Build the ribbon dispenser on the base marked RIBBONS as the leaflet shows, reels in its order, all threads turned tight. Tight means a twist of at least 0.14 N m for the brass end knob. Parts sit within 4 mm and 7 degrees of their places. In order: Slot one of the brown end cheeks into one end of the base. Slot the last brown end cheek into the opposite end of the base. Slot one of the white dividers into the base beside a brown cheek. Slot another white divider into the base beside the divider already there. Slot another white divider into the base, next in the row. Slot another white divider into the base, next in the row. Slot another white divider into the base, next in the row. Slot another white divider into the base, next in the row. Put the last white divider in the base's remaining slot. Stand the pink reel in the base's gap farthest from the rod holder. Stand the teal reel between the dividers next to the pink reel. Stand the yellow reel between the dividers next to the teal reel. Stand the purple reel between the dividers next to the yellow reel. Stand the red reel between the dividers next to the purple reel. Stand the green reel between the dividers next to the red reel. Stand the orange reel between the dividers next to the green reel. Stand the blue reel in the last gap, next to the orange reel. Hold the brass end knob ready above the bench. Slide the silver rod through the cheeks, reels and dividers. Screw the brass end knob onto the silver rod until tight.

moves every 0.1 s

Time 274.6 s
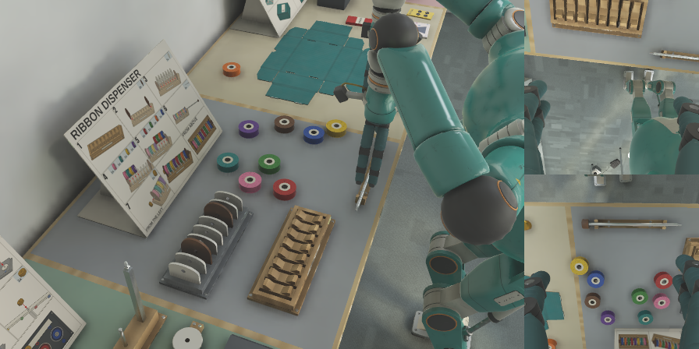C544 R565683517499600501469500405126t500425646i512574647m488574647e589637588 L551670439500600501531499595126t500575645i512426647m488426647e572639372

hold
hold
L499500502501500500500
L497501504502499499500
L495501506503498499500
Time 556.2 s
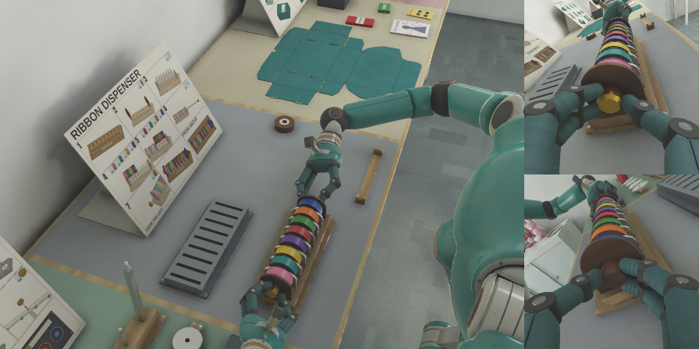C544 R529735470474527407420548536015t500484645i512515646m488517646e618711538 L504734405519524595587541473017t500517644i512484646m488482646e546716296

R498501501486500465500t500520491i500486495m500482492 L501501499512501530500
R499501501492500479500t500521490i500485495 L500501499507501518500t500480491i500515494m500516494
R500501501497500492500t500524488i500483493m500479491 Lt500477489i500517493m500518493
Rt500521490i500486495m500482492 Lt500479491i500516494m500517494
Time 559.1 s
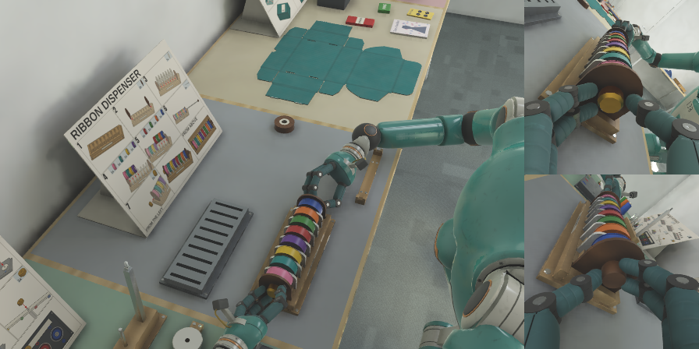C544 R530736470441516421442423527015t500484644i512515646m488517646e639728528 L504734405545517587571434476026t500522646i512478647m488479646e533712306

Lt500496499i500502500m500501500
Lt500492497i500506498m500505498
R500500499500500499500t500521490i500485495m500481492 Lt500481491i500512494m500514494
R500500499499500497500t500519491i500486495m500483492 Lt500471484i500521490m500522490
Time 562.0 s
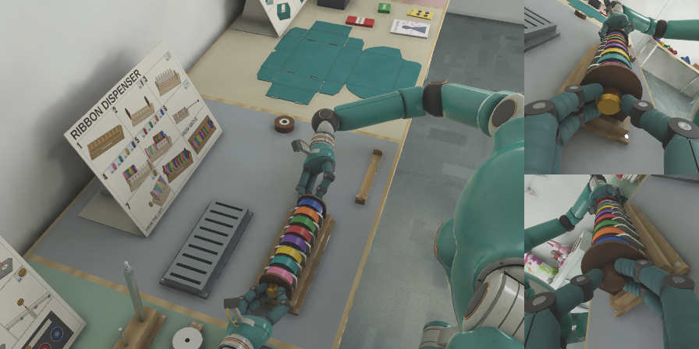C544 R529735470482521404441576528014t500484644i512511645m488518646e613710537 L504734406540519589585455471017t500517644i512483646m488482646e536715304

Lt500501500i500499500m500499500
Lt500502500i500498500m500498500
Lt500502500i500497500m500497500
L500500500t500502500i500497500m500497500
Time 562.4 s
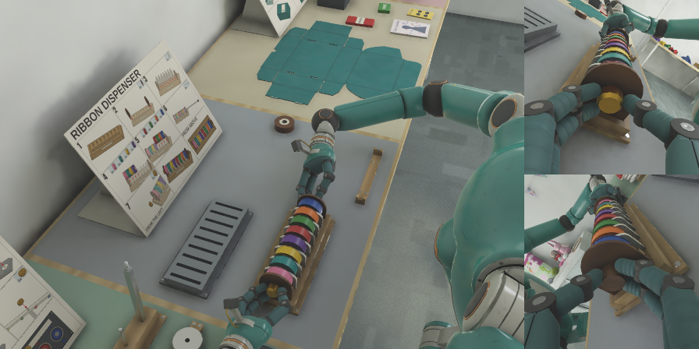C544 R529735470482521404442576528014t500484644i512511645m488518646e613710537 L504734406540519589585455471023t500520645i512480646m488480647e536715304

Lt500501499
Lt500501499
hold
Lm500499499
Ri500487495 Lt500502501i500499500m500499500
hold
Lt500502501i500499500
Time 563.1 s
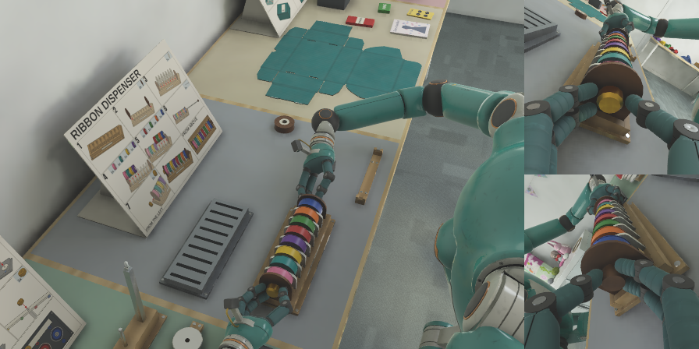C544 R529735470482521404442577527014t500484644i512511645m488518646e613710537 L504734406540519589585456471030t500524645i512477646m488477647e536714304

Li500499500
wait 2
Rt500514494i500494498m500486495 Lt500509500i500491500m500492500
Rt500500501i500499500m500499500 Lt500510500i500490500m500490500
Rt500499500i500502500m500501500
Rt500497500i500503500m500502500 Lt500504500m500492500
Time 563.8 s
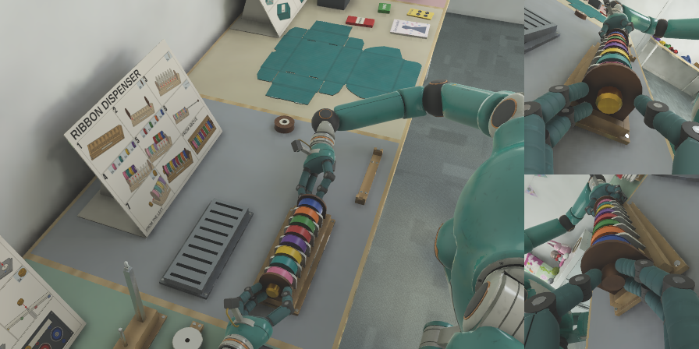C544 R529735470483521404442577527017t500482645i512512645m488520646e613710537 L504733406540519589585456471046t500533645i512468647m488472646e536714304

Rt500497499i500504500m500503500 Lm500492500
Rt500492500i500512501m500508500 Lm500492500
Rt500484500i500521501m500515500 Lm500492500
Rt500487500i500521500m500517500 Lm500492501
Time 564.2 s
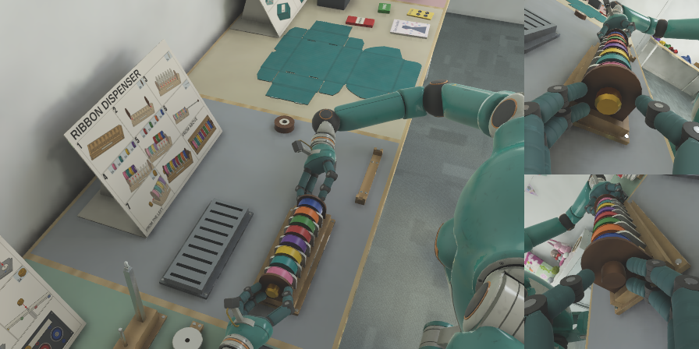C544 R529735470483521404442576527032t500474645i512523646m488523645e613710537 L504733406540519589585456471048t500534645i512467646m488469646e536714304

Rt500492500i500511500m500518501 Lm500492501
Ri500503500m500518501 Lm500492501
Rm500519502 Lm500491502
Ri500498500m500520502
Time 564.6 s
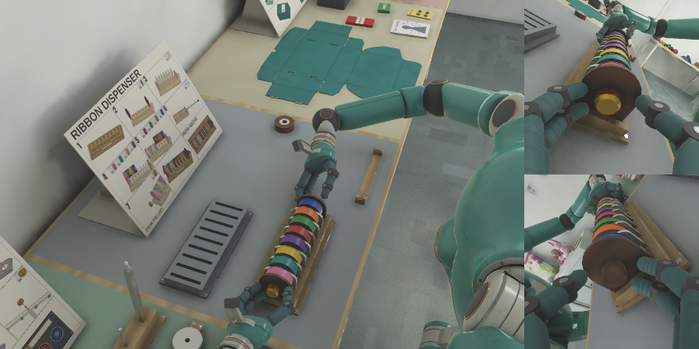C544 R530735470483522404442576527049t500466645i512534646m488530644e613710538 L504733406540519589585456471049t500534645i512467646m488468646e536714304

R501502504m500519502 L497502495
R504501513500500501500m500519502 L494501486
R507492519502500505500m500512501 L491493479501500502500m500493501
R510477522505500512500m500495501 L490478476503500506500m500502500
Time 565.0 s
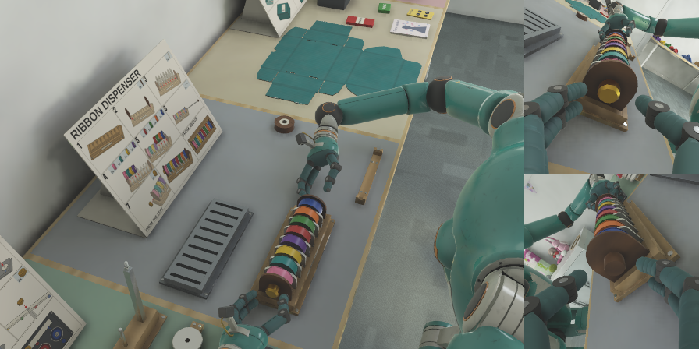C544 R532733476482523404438573529057t500466645i512533646m488547647e616709539 L501731399540519590586458471053t500534645i512467646m488460648e537713302

R510464520507500518500m500488500e521487509 L492466479504501509500m500505499
R508458515509500521500m500487500e520488508 L494459484504501511500m500506499e504490490
R506461511508500520500e516485507 L495461489504500511500e504495493
R504469507506499516500 L497469492504500508500e502494495
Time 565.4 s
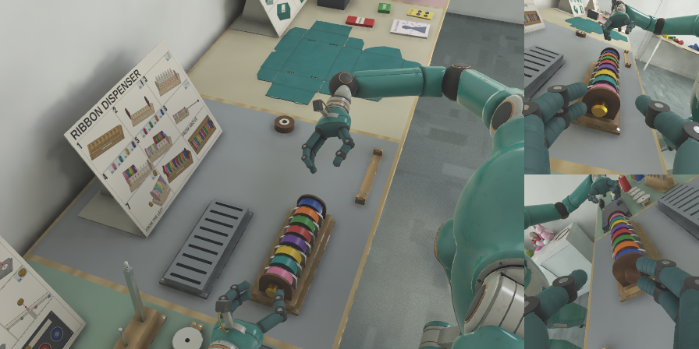C544 R535716483474528407420548537051t500466645i512533646m488535647e625702543 L499715393537520591591474469050t500534645i512467646m488466647e539708297

R502481504504499510500m500498500 L498481496503500505500
L499493499
R500499501500500501500
L500500500
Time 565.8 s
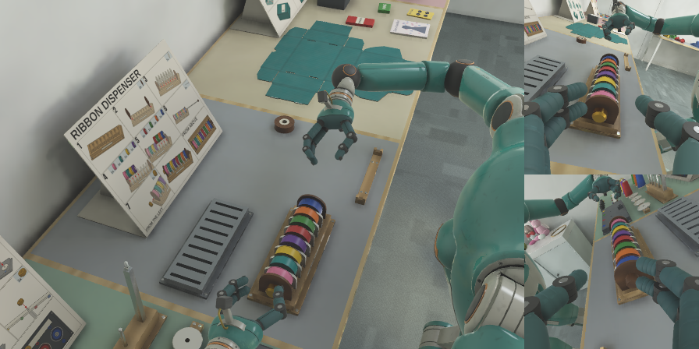C544 R535713484473528408417542537050t500466645i512533646m488533647e626699544 L498711392536520591592477468050t500534645i512467646m488466647e539707296

R500500500
hold
hold
hold
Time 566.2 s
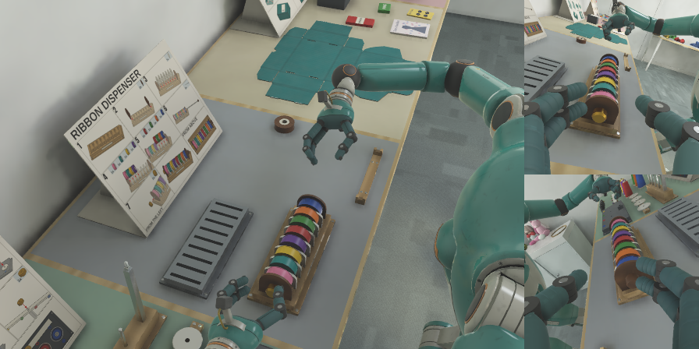C544 R535713484473528408417542537050t500466645i512533646m488533647e626700544 L498711392536519591592477468050t500534645i512467646m488466647e539707296

hold
hold
hold
hold
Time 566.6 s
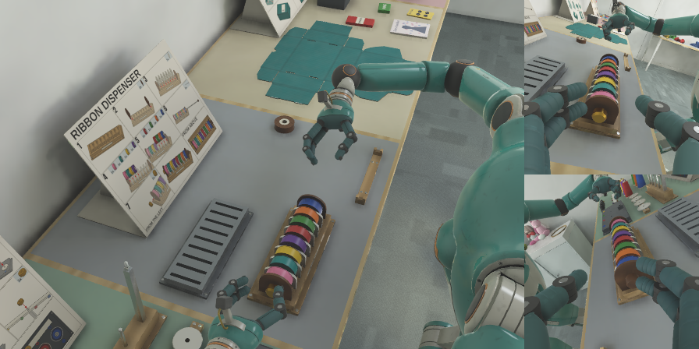C544 R535713484473528408417542537050t500466645i512533646m488533647e626700544 L498711392536519591592477468050t500534645i512467646m488466647e539707296

done
